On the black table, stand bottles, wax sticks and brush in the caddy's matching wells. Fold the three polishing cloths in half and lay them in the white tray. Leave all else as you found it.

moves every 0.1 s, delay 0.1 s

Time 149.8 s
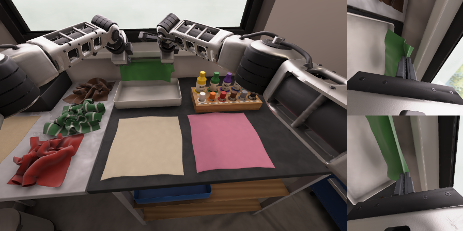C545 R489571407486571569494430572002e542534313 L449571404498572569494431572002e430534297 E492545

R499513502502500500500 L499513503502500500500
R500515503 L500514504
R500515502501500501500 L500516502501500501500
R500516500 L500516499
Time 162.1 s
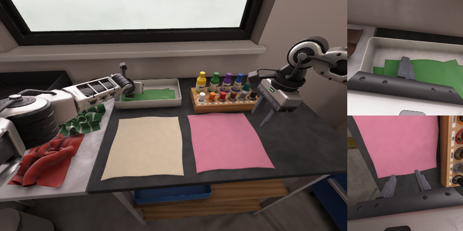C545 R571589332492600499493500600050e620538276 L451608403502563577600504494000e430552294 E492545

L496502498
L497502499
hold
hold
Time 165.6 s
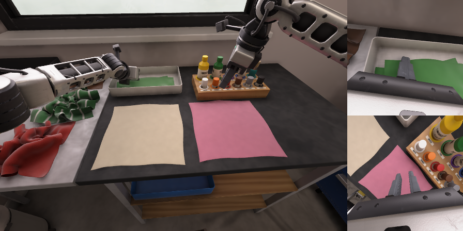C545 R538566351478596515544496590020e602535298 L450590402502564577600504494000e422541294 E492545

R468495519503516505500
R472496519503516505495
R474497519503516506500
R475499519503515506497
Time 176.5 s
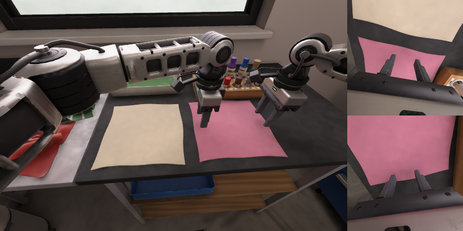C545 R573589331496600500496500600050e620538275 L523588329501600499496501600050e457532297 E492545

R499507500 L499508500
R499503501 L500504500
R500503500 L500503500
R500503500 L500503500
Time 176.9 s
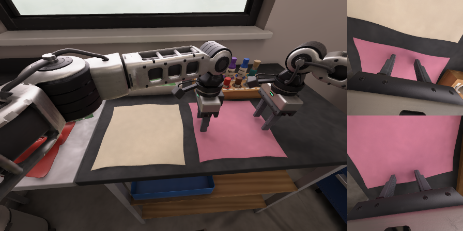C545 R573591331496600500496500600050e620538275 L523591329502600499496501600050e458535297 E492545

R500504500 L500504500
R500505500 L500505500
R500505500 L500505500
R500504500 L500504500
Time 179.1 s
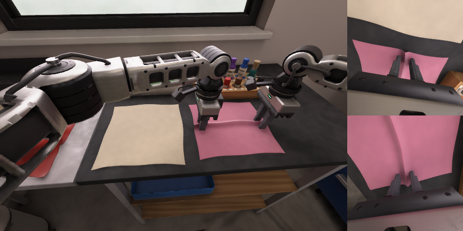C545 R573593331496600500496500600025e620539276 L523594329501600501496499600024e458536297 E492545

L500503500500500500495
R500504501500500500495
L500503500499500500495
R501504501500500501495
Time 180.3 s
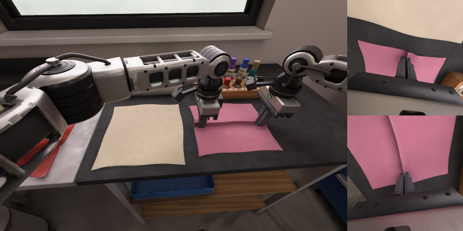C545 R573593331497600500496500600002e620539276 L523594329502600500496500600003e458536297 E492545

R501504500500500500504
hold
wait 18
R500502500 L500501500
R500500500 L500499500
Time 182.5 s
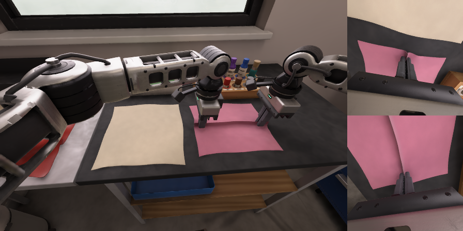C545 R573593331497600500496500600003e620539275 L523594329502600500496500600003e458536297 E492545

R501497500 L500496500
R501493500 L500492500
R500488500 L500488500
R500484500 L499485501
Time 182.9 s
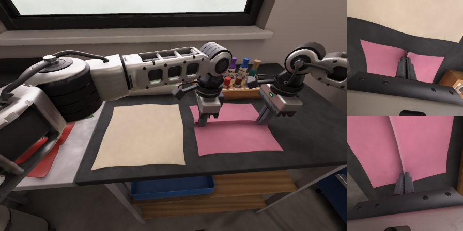C545 R573591331496600500496500600002e620539275 L523591329502600500496500600003e457535297 E492545

R500481500 L499482501
R500479501 L500479500
R500478500 L500478500
R500478500 L500478500
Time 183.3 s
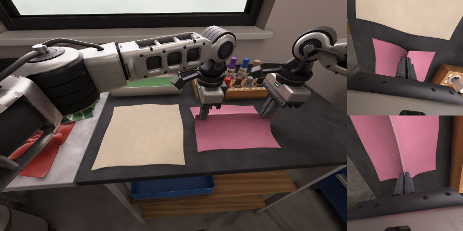C545 R573583331496600500496500600002e620537276 L523583329502600500496500600003e457531297 E492545

R500478500 L500477500
R501478501 L500477500e504485499
R500477500e499492503 L500477500e502483498
R500477500 L500478500e502488498
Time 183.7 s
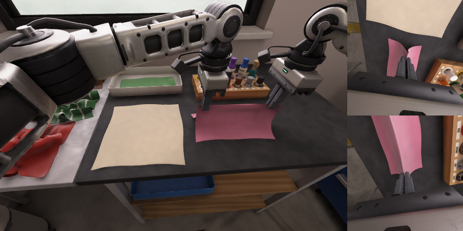C545 R573573331496600500496500600002e620535277 L523572329502600500496500600003e458526297 E492545

R500478500 L500479500e503488498
R500480501 L500480500e504489498
R500483500 L500482500
R500486500 L500486500
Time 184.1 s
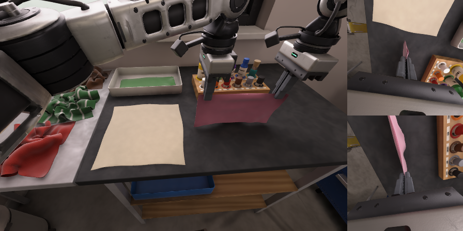C545 R573563331496600500496500600002e619532279 L523563329502600500496500600003e459520296 E492545

R500490500 L500490500
R500492500 L500493501
L500496500
hold
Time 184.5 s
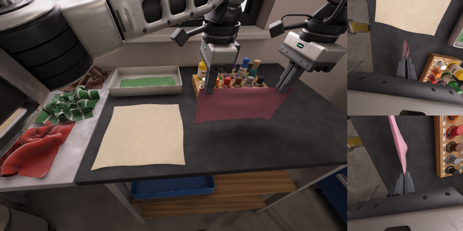C545 R573559331496600500496500600002e618531280 L523559329502600500496500600003e460518295 E492545

L500500500
hold
hold
hold
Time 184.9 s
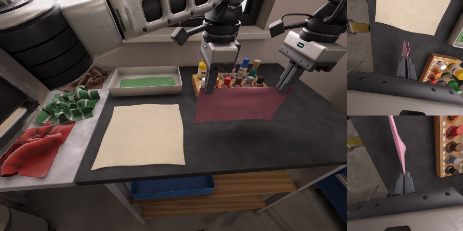C545 R573559331496600500496500600002e618531280 L523559329502600500496500600003e460518295 E492545

hold
hold
hold
hold
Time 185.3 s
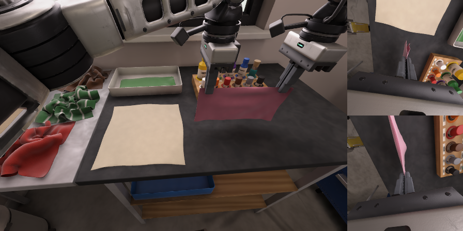C545 R573559331496600500496500600002e618531280 L523559329502600500496500600003e460518295 E492545

hold
hold
hold
hold
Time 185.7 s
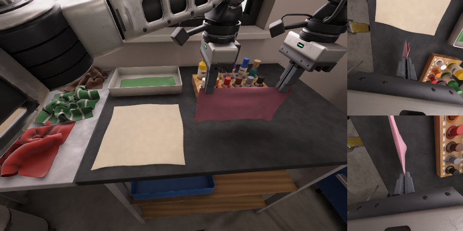C545 R573559331496600500496500600002e618531280 L523559329502600500496500600003e460518295 E492545

hold
R497499501 L496500500
R492498501 L491499501
R483497502 L483497502
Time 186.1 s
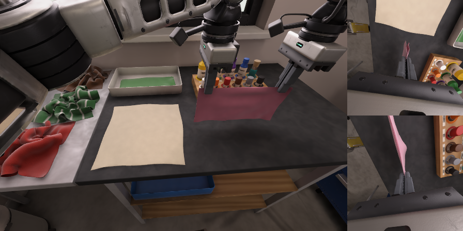C545 R572559331496600500496500600002e617531280 L522559329502600500496500600003e459518295 E492545

R475496503501499500500 L475495502
R469494504e487492517 L469494502501499501500
R466493504501499500500e485488518 L465494503
R465493504e483484518 L464494503501499500500
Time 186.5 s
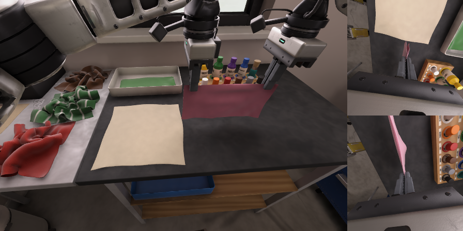C545 R561557333497600501495499600002e613529286 L511557330501600501495499600003e450518296 E492545

R464494504501499501500e482487518 L464494503
R464493504e480491519 L464493503
R464494503501500500500e478487518 L464493503501500501500
R464494504501500500500e477483516 L464494503
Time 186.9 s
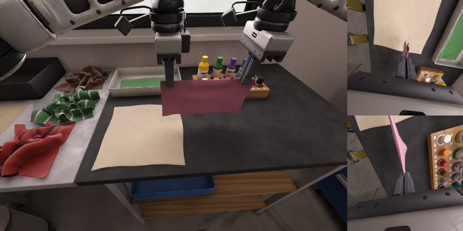C545 R545554334496600502494498600002e605524294 L495554331501600502494498600003e435517296 E492545

R465493505502499500500 L464494504501499500500e470497492
R465493506 L465494505e472490490
R465494508501499500500 L465494508501499501500e475489489
R466495511502499500500 L466494511502499501500e478494490
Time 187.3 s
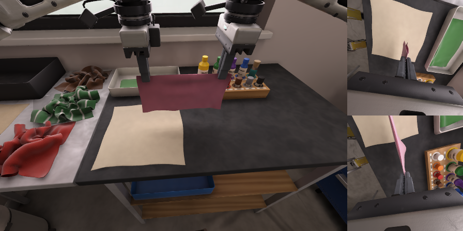C545 R530551336496600503493496600002e594518302 L480552333501600504493496600003e422515292 E492545

R467495515503499501500 L467495514503499500500e480499491
R468496519505500501500 L468495518505500500500e482501492
R470496522507500501500 L470496522507500501500e485501493
R473497526509500501500 L473497526508500501500e490500495
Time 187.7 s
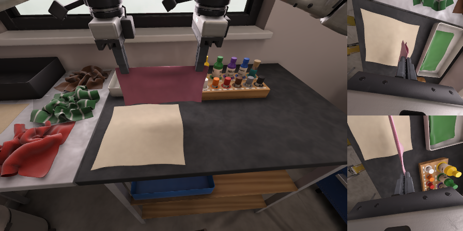C545 R515549343496600509493491599002e581515307 L465549340501599510493490599003e414514288 E492545

R476498529509500501500 L476498529508500501500e494500497
R479499532509500500500 L478499532508500501500e498500499
R481499534509500500500 L481499533509500501500
R483499535509500501500 L483499534509500501500
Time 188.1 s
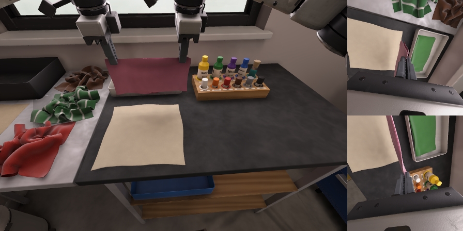C545 R505548356495598521493479597002e570514310 L455549353500598521493479597003e411514287 E492545

R485500535510500501500 L485500536509500501500
R487501537511500501500 L487501537510500500500
R489502538511500501500 L489501537512500501500
R491502539512500501500 L491501538513500501500
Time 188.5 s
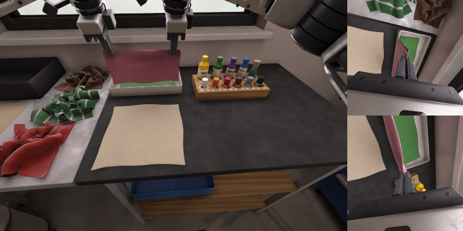C545 R498548372494594534493465594002e560514312 L448549368499594535493465594003e413515289 E492545

R493502539514499501500 L494502539513500501500
R496503540514499501500 L496503539514500501500
R497503540514500501500 L498503539514500501500
R497503540514500501500 L498503539513500501500
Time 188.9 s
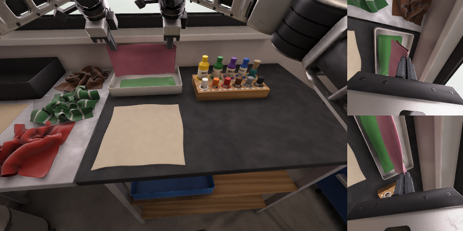C545 R495549388492586551493449585002e552516312 L445550385497585552494448585003e418518292 E492545

R498504539513500501500 L499502539513500500500
R499503536512500501500 L499502536513500500500
R499502530511500501500 L499502530511500501500
R499501522508500501500 L500501521508500501500
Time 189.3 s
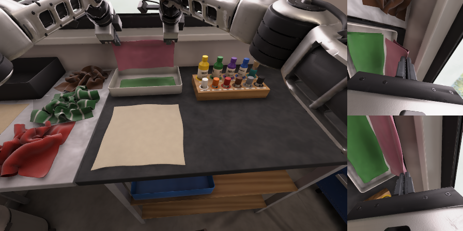C545 R494551404491575565494434575002e544520312 L444551401496575566495434575003e427522295 E492545

R500501513505500500500 L501500513505500500500
R500501506
L501500502
hold
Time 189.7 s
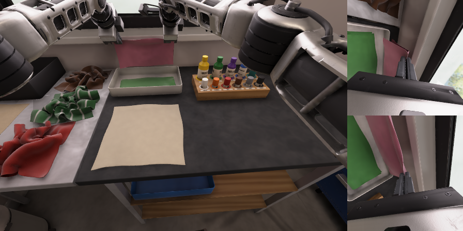C545 R494551409491571570495429571002e540522312 L444551405496571570495430571003e433524297 E492545

hold
hold
hold
hold
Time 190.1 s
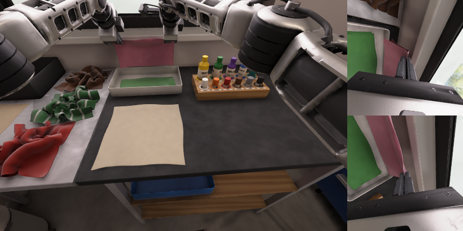C545 R494551409491571570495430571002e540522312 L444551405496571570495430571003e434524297 E492545

hold
hold
hold
hold
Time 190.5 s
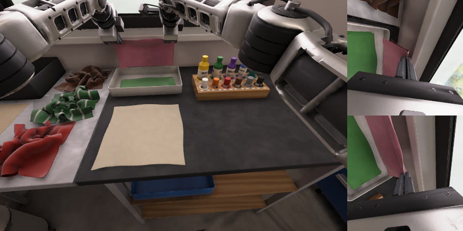C545 R494551409491571570495430571002e540522312 L444551405496571570495430571003e434524297 E492545

hold
hold
hold
hold
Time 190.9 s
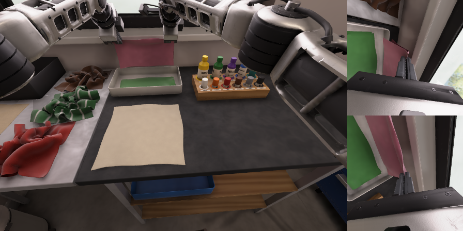C545 R494551409491571570495430571002e540522312 L444551405496571570495430571003e434524297 E492545

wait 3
R500501499 L500501499
R500503498 L500502498
R501505497 L500505496
R501508495499500500500 L501508494499500499500
R500511495 L501511494
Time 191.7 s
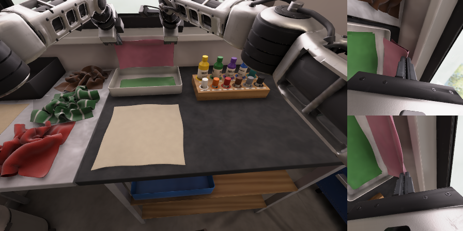C545 R494552408491571570495429571002e542522312 L444552405496571570495430571003e431524296 E492545

R500513496499500500500 L500512495
R500513499 L500513498
R500513502 L500513502
R500513504501500500500 L500513505501500500500
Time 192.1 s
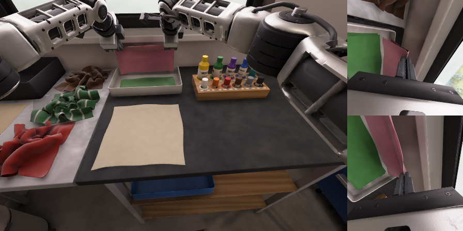C545 R494557407491572569495430572002e544524313 L444557403497572570494430571003e426527295 E492545

R500512505502500500500 L500512506502500500500
R499512503 L500512503
R500512499500500500500 L500513499500500500500
R500511494498500500500 L500512494498500500500
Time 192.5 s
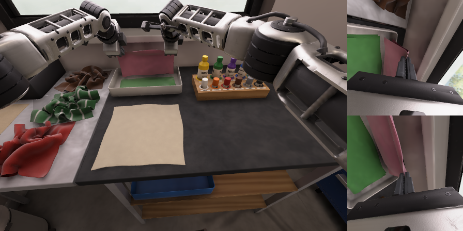C545 R494563408491571570495429571002e544527313 L444563404496571571494429570003e427530296 E492545

R501511491496500500500e504501502 L500510491496500500500e493499498
R501511489496500500500e507501502 L501510489495500499500
R501510489496500500500e509503501 L501510489496500499500
R501510488494500500500 L501511488494500500500
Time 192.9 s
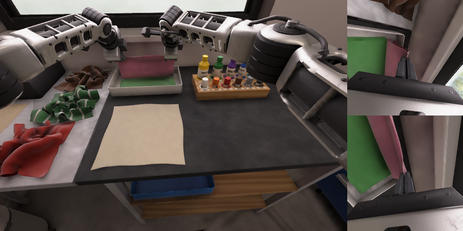C545 R494568405491574567494432574002e546528314 L444568401497574567494433574003e424530295 E492545

R501511488492500499500 L500511488493500500500
R501510488493500499500 L502510488493501499500
R500510488494500499500 L501510488493500499500
R501510488493500500500 L500510488493500500500
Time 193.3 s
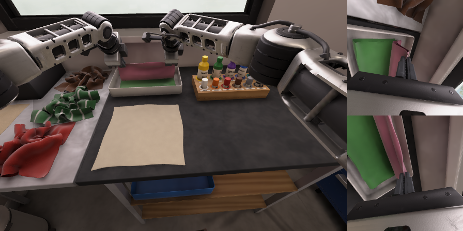C545 R494573400492580560494440580002e548529314 L445573396498580560494440579003e422532294 E492545

R501510488493500500500 L501510488494500500500
R501510488493500500500 L501510488494500499500
R500510488493500499500 L501510488493500499500
R501510488494500499500 L501510488493500500500
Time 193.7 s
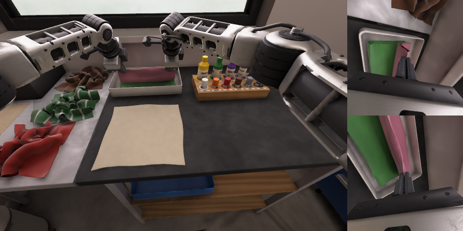C545 R495577394492585551494448585002e549530314 L445577391498585553493447585003e421532294 E492545

R501511488495500500500 L501510489494500500500
R502511489495500500500 L501510489495500500500
R501510489494500499500 L501510489495500500500
R500509489494500499500 L500511488494500500500
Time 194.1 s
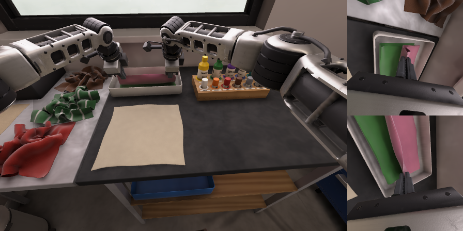C545 R495582389493589544493455589002e550532314 L446581386499589545493455589003e420534294 E492545

R500510489494500500500 L500511488494500499500
R501510490495500500500 L500509490495500499500
R501508491496500500500 L501507492496500500500
R500505493497500500500 L501505494497500500500
